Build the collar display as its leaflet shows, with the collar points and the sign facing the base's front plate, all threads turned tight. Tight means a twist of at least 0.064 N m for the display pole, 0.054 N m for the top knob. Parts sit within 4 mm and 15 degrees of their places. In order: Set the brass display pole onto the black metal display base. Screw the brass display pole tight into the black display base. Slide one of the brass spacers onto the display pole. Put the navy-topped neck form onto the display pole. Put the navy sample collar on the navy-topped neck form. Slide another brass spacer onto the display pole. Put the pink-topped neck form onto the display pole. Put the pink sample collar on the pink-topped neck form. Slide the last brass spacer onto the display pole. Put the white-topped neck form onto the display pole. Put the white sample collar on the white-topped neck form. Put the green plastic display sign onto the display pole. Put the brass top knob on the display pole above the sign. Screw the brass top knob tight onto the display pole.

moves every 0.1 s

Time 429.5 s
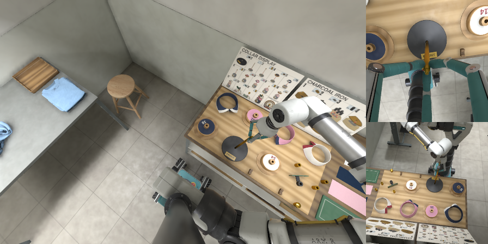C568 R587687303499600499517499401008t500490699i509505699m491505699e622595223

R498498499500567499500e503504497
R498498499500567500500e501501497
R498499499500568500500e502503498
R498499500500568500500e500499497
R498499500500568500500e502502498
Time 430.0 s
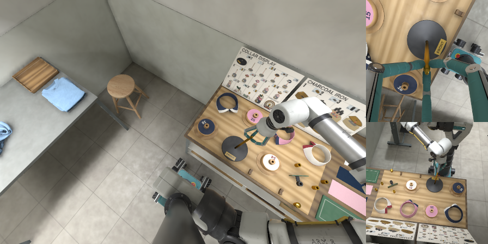C568 R587687302499600500432499426008t500490699i509505699m491505699e622595222

R499498500500567500500e501501498
R498498499500567500500e503504498
R498498499500567500500e501501498
R498499500500568500500e501502499
R498498500500564500500
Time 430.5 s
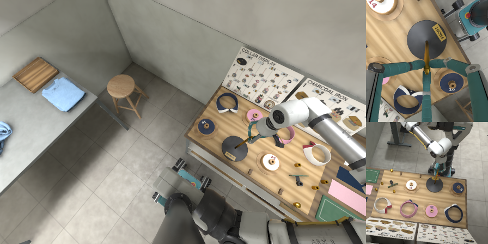C568 R587687302500600501404499528008t500490699i509505699m491505699e621595222

R498498500500545500500e497497498
R499498499500523500500
hold
hold
hold
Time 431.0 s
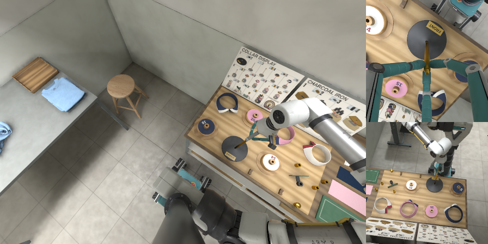C568 R587686302500600501416499555008t500490699i509506699m491505699e620593222

hold
Ri492496496m509495496
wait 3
Rt500503499i496498498m504497498
R498498499500496500500t500499500i500500501m500500501
R498498499500478500500i501500500m499500500
R498499499500456500500t500498500i501501500m499501500e511515501
R498499500500441500500t500498500i502501499m499501499
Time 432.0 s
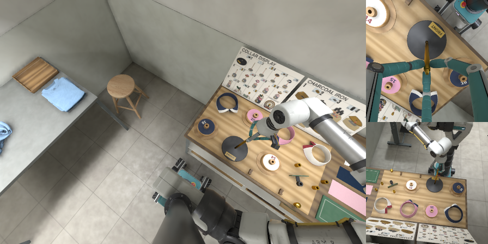C568 R587686302499600501406499534011t500488699i510506699m489506700e622595222

R499500500500435500500t500497500i503502500m498502499e515522502
R499499500500433499500t500497500i503502500m497502500
R498499500500433499500i503501500e513521502
R498499500500433499500t500498500
R498499500500433500500m499501500
